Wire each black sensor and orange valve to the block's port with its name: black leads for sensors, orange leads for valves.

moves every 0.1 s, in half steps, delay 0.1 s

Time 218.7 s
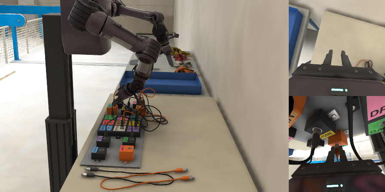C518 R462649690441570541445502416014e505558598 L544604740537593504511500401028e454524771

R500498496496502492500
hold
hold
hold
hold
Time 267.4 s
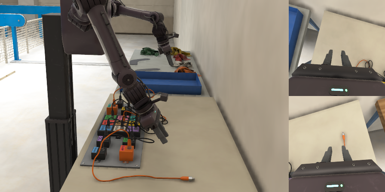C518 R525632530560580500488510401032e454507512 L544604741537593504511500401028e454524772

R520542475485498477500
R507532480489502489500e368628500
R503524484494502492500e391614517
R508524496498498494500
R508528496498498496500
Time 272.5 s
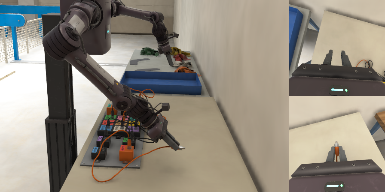C518 R531635540571570498480517404013e437529510 L544604741537593504511500401028e454524772

R432460596554536505500
R430468596559538506500
R430476594561540508500
R432482594559540510500
R433486592559540512500
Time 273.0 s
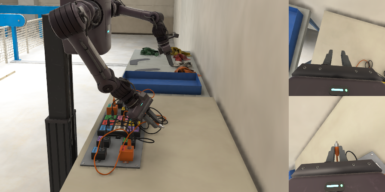C518 R513626566568572512448559438013e440522509 L544604741537593504511500401028e454524772

R433488592559540514500
R433494592557540519500
R433498590555540521500
R433500590555540521500
R434504592555538523500
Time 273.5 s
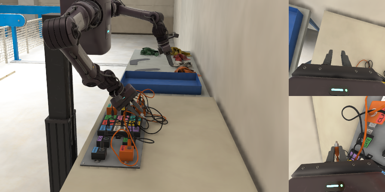C518 R495624592563573526424565500013e431535511 L544604741537593504511500401028e454524772

R434508592556538525500
R432512594554540527500
R430518594552538529500e439570546
R430524594550536531500
R432532596546534529500
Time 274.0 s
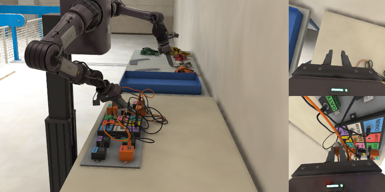C518 R475628620557571542424525560013e413555523 L544604741537593504511500401028e454524772

R433542590538528526500
R441554578527520518500
R455558557515512511500
R474554532506504506500
R487542513
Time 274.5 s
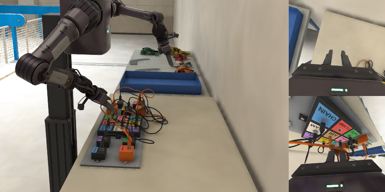C518 R462641639554570547434500575013e402567539 L544604741537593504511500401028e454524772

R496530500
R498518496
R498512498
R496508498
hold
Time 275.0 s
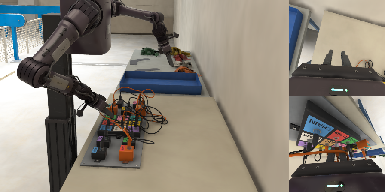C518 R461648640553570548434499575013e403569540 L544604741537593504511500401028e454524772

R498500498
hold
hold
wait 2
R498500498
hold
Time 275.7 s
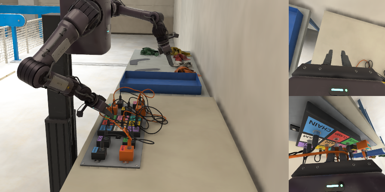C518 R461648640553570548434499575012e403569540 L544604741537593504511500401028e454524772

hold
hold
R498508498498500502500
R498514496496500502500
R498514496
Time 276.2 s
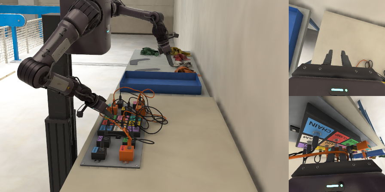C518 R461649639552571547434500575013e403570541 L544604741537593504511500401028e454524772

R498512498500500498500
R498512498504500496500
R498516498504500496500
R500520498
R502520500
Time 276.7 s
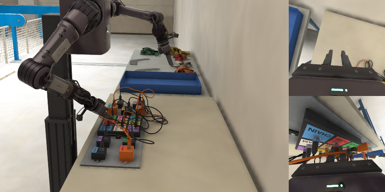C518 R461652639555568548434500575013e403571542 L544604741537593504511500401028e454524772

R502526500
R502522500
R500524498
R500522498
R500512498494500506500
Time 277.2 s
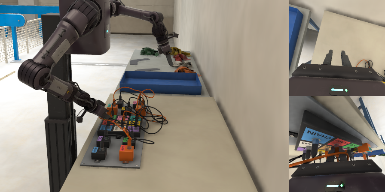C518 R461653640556567549434500575014e403571542 L544604741537593504511500401028e454524772

R498500496491500509500
R498498496493500508500
hold
hold
R498498496500500500515
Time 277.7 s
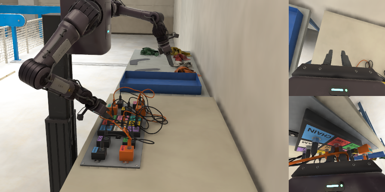C518 R461653640552571547434500575014e403571542 L544604741537593504511500401028e454524772

hold
hold
hold
hold
hold
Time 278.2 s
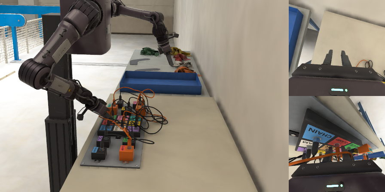C518 R461653639552572546434500575029e403571542 L544604741537593504511500401028e454524772

hold
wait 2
R481472483
R464440468
R458412463500500498500
R458402471e499438450
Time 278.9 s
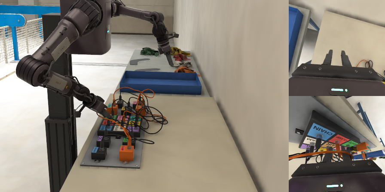C518 R457642634553572545434501575027e401563535 L544604741537593504511500401028e454524772

R463430484e512462463
R484472493e521494481
R498496498e523510491
R498484496500500500503e517502489
R491454491e509482483
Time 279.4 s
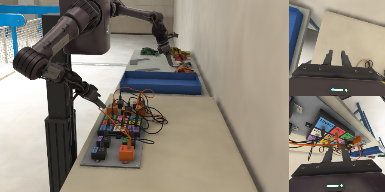C518 R452633632552572546434500575029e406559529 L544604741537593504511500401028e454524772

R489450489
R492474493
hold
hold
hold
